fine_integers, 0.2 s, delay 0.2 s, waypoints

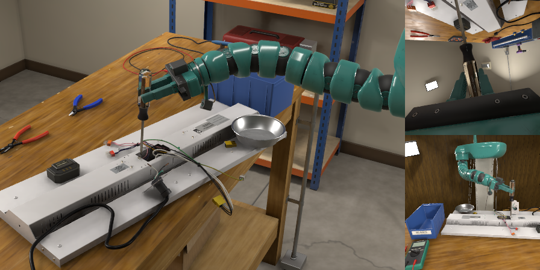R 564 581 226, -2 96 -28, -100 -4 -5, 25. Camera -632 849 808, 82 -29 -49, -31 -95 3
56428,58109,22596,-14609,13624,10452,2538

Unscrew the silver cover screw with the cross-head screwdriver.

56838,59821,22748,-11979,16321,8226,36
